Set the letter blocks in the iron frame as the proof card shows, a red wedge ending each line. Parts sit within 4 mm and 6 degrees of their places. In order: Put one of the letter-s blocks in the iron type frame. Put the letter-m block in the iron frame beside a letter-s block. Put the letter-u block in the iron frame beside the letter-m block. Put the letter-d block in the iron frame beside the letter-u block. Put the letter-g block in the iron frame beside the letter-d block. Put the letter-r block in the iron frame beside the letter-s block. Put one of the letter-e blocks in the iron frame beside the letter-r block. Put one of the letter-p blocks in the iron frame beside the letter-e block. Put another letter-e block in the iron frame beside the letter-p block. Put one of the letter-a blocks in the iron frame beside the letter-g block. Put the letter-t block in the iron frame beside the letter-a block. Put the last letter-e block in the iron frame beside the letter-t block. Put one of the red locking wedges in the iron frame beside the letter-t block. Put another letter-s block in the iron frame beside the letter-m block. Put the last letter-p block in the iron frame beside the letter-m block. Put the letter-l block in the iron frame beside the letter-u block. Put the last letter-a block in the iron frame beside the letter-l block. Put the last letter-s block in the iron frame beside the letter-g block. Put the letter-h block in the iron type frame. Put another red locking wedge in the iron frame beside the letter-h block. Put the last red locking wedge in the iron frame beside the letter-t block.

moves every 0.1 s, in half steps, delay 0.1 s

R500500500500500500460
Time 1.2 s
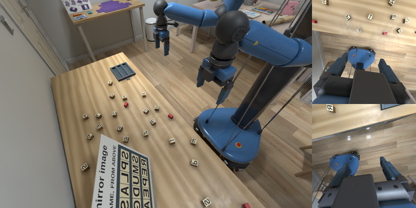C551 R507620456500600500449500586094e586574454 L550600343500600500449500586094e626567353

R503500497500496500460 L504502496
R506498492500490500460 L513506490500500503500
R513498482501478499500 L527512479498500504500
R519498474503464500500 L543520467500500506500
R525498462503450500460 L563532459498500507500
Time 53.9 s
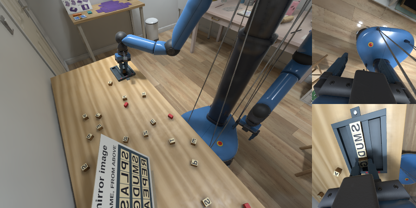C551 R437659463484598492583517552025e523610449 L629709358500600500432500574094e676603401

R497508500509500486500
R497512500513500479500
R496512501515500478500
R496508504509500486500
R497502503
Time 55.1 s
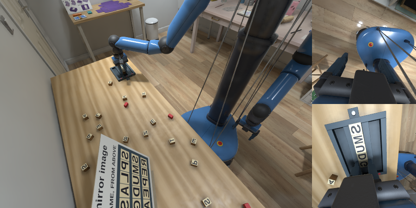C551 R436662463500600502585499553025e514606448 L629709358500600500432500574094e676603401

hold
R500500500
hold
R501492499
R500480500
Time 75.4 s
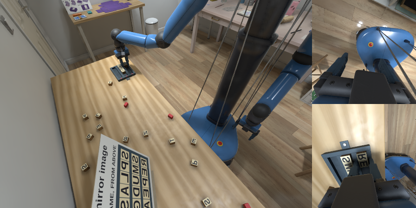C551 R436661483502600499584499554033e511602457 L629709358500600500432500574094e676603401

R507452487501494501500
R518456469501488504505
R528476448501482507500
R540492426503474509500
R550498408503468509500
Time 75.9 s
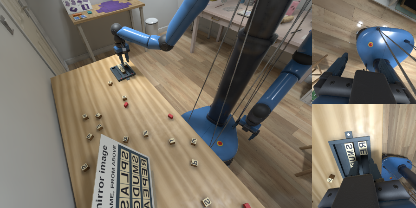C551 R441652474497600501578502563035e520609451 L629709358500600500432500574094e676603401

R558500398501464507500
R560502395501462507500
R561502393501462507500
R561502393500462506500
R561502393498462504500
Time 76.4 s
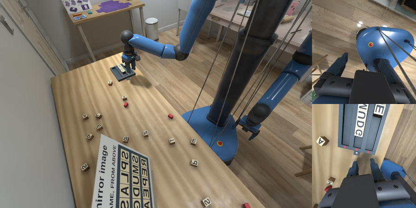C551 R457652445489599501551505586038e541617441 L629709358500600500432500574094e676603401

R559500391498462504500
R561500390498460504500
R562502391497460503500
R562502391497462503500
R561500390499462501500
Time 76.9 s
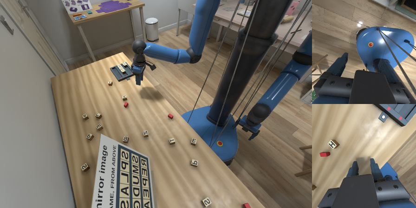C551 R474652416486599496516507598038e556618439 L629709358500600500432500574094e676603401

R561500390497462500500
R562502391497462500500
R562502391497460500500
R563500390499460499500
R563500390499462499500
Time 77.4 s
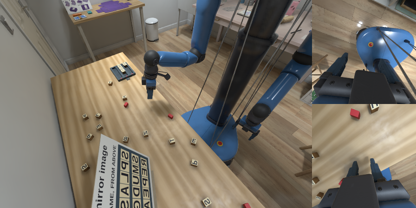C551 R491652386487599490479507598038e557618438 L629709358500600500432500574094e676603401

R563500390497462497500
R562500391500462497500
R562500391503460497500
R565500391503460497500
R565500391503462497500
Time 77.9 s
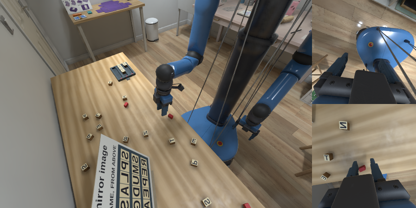C551 R508652356493599488446506584038e552617426 L629709358500600500432500574094e676603401

R563500393503462497500
R563500393504462499500
R563500393504462499500
R563498393506462497500
R562498394507462499500
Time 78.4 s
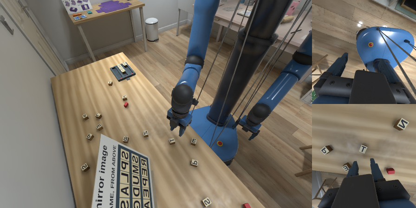C551 R526652327498600492420503559038e549610404 L629709358500600500432500574094e676603401

R559498400507464499500
R552500415507468499500
R540500434507476499500
R527504455506484497500
R513508476503490497500
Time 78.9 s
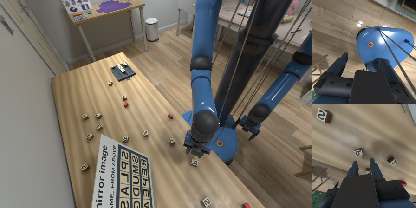C551 R539652304500600499406500534038e551597382 L629709358500600500432500574094e676603401

R504508490
hold
R500500500
hold
hold
hold
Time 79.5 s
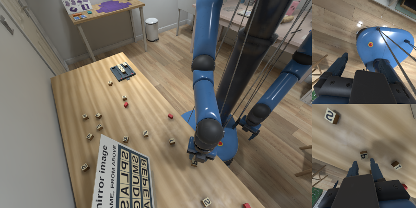C551 R541654302501600500405501531038e551596381 L629709358500600500432500574094e676603401

R497512497501500501500
R496524496
R497530497
R497534497499500501500
R499530499
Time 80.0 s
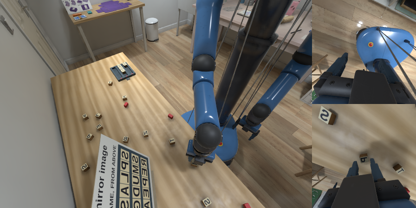C551 R540660301500600501405500531038e551595380 L629709358500600500432500574094e676603401

R500522500
R500512500
R500504500
hold
R499500501500500500477
hold
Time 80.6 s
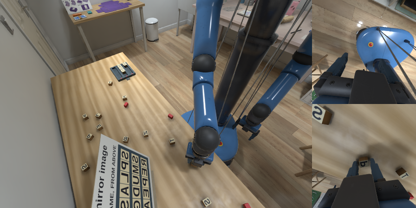C551 R540664301500600500405500531038e551595379 L629709358500600500432500574094e676603401

hold
hold
hold
hold
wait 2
R501486499
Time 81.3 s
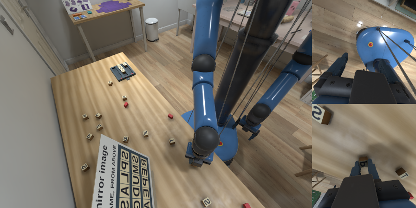C551 R540664301500600500405500531025e551595379 L629709358500600500432500574094e676603401

R500470500
R496454510500504500500
R490444521500508500500
R478456540500514500500
R466474560500522503500
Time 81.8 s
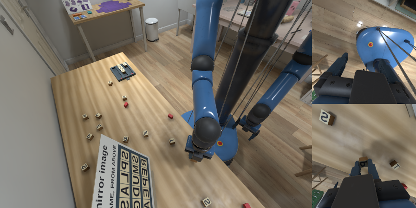C551 R537652306499600500407500537025e550599385 L629709358500600500432500574094e676603401

R454490580500530503500
R445498596499534501500
R441500603499538501500
R440500605500540503500
R441502606498538504500
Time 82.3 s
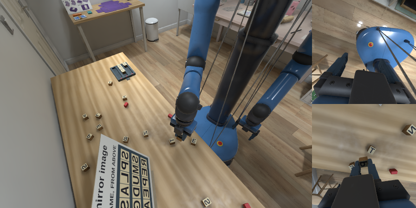C551 R523650331497600498424499565025e548611406 L629709358500600500432500574094e676603401

R441502606497538503500
R441502606499540501500
R439502607499540501500
R438502606497540503500
R440500605497538503500
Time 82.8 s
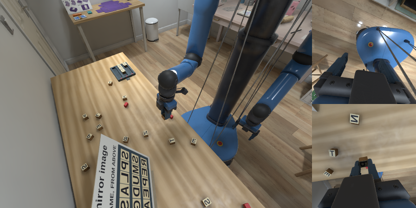C551 R506651361495600496453501588025e551617427 L629709358500600500432500574094e676603401

R441500606497538503500
R441502606499540501500
R441502606499540501500
R438500606497538503500
R438500606496538501500
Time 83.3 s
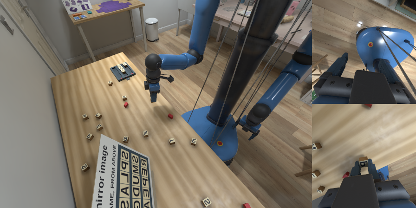C551 R490651390492600494488505599025e555618437 L629709358500600500432500574094e676603401

R439502607496540501500
R439500607497540503500
R441500606496540501500
R440500605496538501500
R438500606496538501500
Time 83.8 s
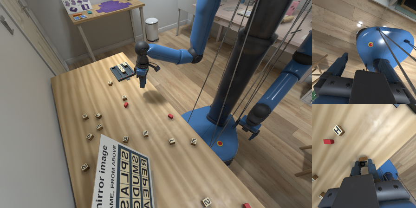C551 R474651419489599492525510596025e554618439 L629709358500600500432500574094e676603401

R438500606496540501500
R439500607496540501500
R439500607496538498500
R438500606494538500500
R438500606494538500500
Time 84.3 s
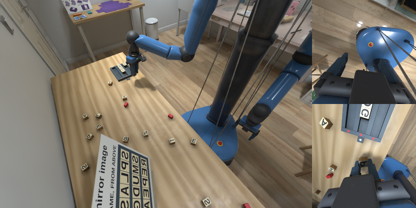C551 R457651448487599491558515580025e540616443 L629709358500600500432500574094e676603401

R441500606494538500500
R444500601494538500500
R450500592494534500500
R459506573497526500500
R469512552497518500500
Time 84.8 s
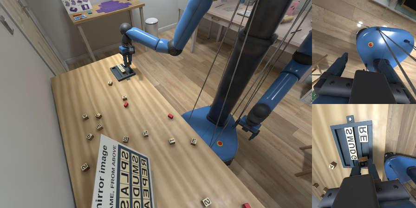C551 R443651473485598490580518557025e525611453 L629709358500600500432500574094e676603401

R482516531499512501500
R494516514
R498510504
hold
hold
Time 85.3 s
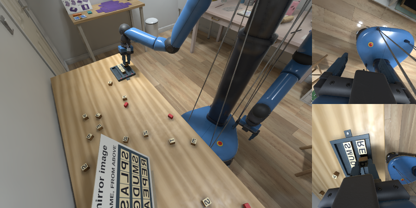C551 R441655477484598490583519553025e523610454 L629709358500600500432500574094e676603401

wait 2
R496512498
R494522500
R496520501501500501500
R499514501
R503510500
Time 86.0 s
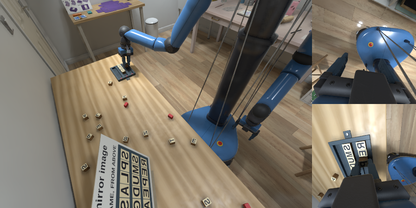C551 R440658478483598490583519553025e523610454 L629709358500600500432500574094e676603401

R503506500501500499500
R500506500504500493500
R497508500509500486500
R496510501513500479500
R496510501515500478500
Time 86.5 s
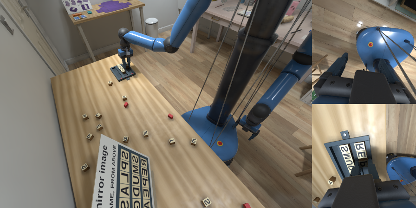C551 R440661478491599495584511554025e519608454 L629709358500600500432500574094e676603401

R497508503509500486500
R498504504
hold
hold
R499502501
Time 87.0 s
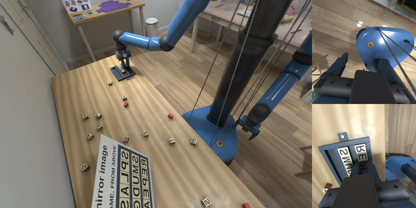C551 R439662478499600500584500554025e515606454 L629709358500600500432500574094e676603401

hold
R500500500
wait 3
R500500500500500500510
R500500500500500500508
hold
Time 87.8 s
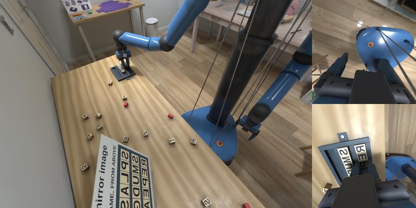C551 R439662478499600500584500554025e515606454 L629709358500600500432500574094e676603401

hold
hold
hold
hold
R500488500
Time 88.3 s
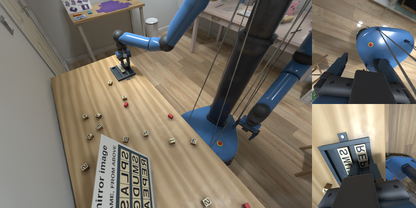C551 R439662478499600500584500554033e516606454 L629709358500600500432500574094e676603401

R500476500
R504460493501494501500
R510450482503488503505
R525462462503474506500
R540482443504460507500
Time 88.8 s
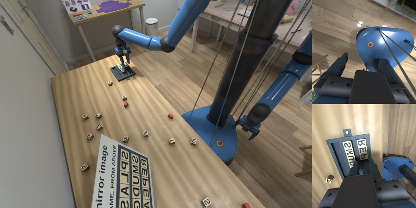C551 R442652474496600502578502563038e519608451 L629709358500600500432500574094e676603401

R551496421504446507500
R562500405504434507500
R567500400504428507500
R569502398506428506500
R570502397506428506500
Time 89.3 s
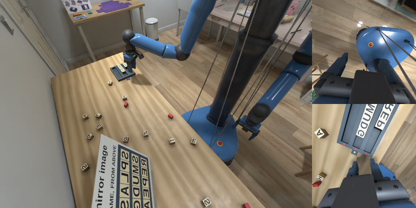C551 R459652448488599502527501596038e542617441 L629709358500600500432500574094e676603401

R569502396504428504500
R569502396504428504500
R570502394504428504500
R572502396504428502500
R570502394504426502500
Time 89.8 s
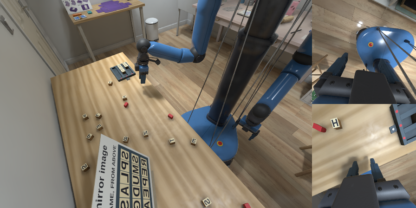C551 R478652420484599497459496591038e561618441 L629709358500600500432500574094e676603401

R570502394503426503500
R570500394501428501500
R572502396503428500500
R573502394503428500500
R573502394504428499500
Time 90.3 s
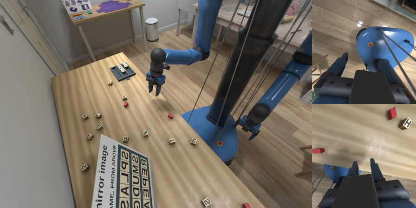C551 R498652391486599491410491544038e565618445 L629709358500600500432500574094e676603401

R572500393504426499500
R572500393504426499500
R573502394504428499500
R573502397504428499500
R573500397507428499500
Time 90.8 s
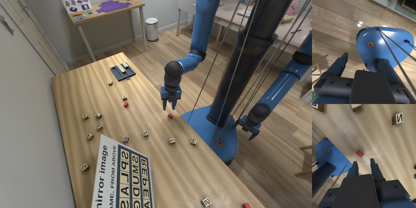C551 R518652362493599489404490475038e557618436 L629709358500600500432500574094e676603401

R575500396507428499500
R573500394507426499500
R570500400510428499500
R567500405510434499500
R557502421509444497500
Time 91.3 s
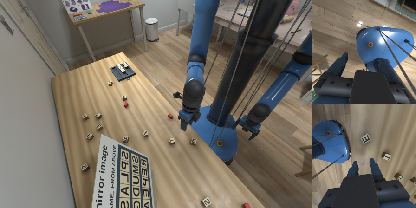C551 R538652335499600496441496420038e554614413 L629709358500600500432500574094e676603401

R542502440507456499500
R525506462504474499500
R513510482503488497500
R504508493501494499500
hold
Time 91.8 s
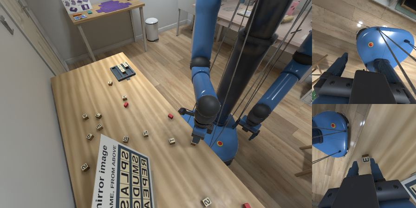C551 R544654325500600501461501408038e555610403 L629709358500600500432500574094e676603401

hold
hold
hold
R500510497
R497522494
R497530494
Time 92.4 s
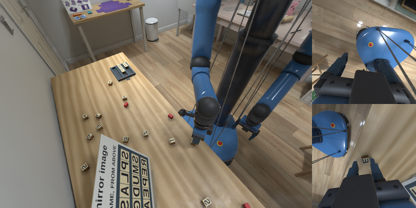C551 R544657325500600501461501408038e554610403 L629709358500600500432500574094e676603401

R497534497
R499530499
R500522500
R500512500
hold
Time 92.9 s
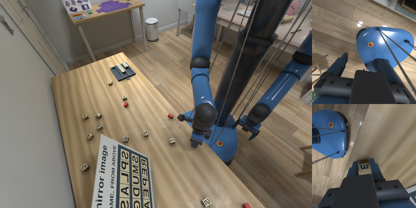C551 R544664324500600501461501408038e554610403 L629709358500600500432500574094e676603401

hold
R500498500499500499477
hold
hold
hold
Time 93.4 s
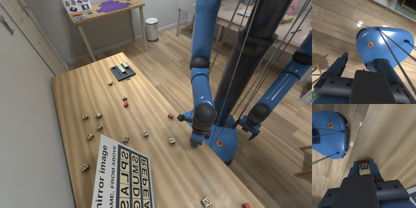C551 R544664324501600500461500408025e554610403 L629709358500600500432500574094e676603401

hold
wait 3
R500488500
R499472501
R494452508499502501500
R487442521
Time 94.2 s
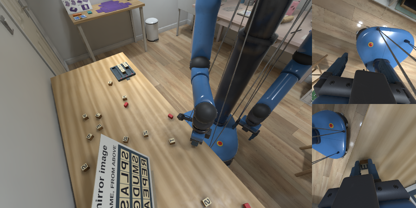C551 R544659324501600500461500408025e554611404 L629709358500600500432500574094e676603401

R475456540501504501500
R460476560501508501500
R446490579500510503500
R437498593498510504500
R434502599498512504500
